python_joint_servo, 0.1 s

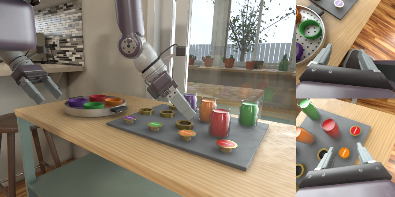R joints 10 22 72 78 -120 37 -10, 414 -368 100, 31 -58 -75, -88 -48 0, 66. L joints 10 52 29 125 -59 -52 147, 305 80 99, 21 -64 -73, -95 -32 1, 79. Torso joints 779. Base. Camera -83 -546 245, 83 51 -22, 52 -85 2
right.servo_j([0.171, 0.391, 1.260, 1.355, -2.101, 0.648, -0.182])
right.gripper.move(0.066)
left.servo_j([0.177, 0.902, 0.507, 2.187, -1.024, -0.905, 2.569])
left.gripper.move(0.079)
torso.move(0.779)
base.move(0.000, 0.000, 0.000)

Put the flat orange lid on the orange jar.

right.servo_j([0.171, 0.398, 1.259, 1.349, -2.101, 0.648, -0.182])
left.servo_j([0.178, 0.900, 0.506, 2.188, -1.025, -0.904, 2.570])
